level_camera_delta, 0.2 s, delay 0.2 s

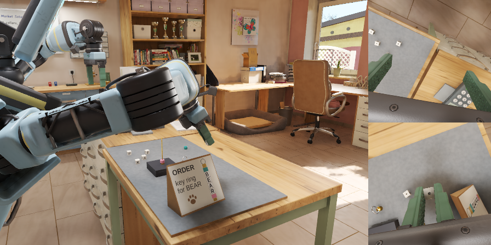R 72 265 824, 47 86 18, 36 -1 -93, 15. L -360 117 1146, 0 100 0, -64 0 77, 110. Base. Camera 425, 0 25 97, 100 1 0

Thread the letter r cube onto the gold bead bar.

R419487551500492500494 L500500500 B500500500
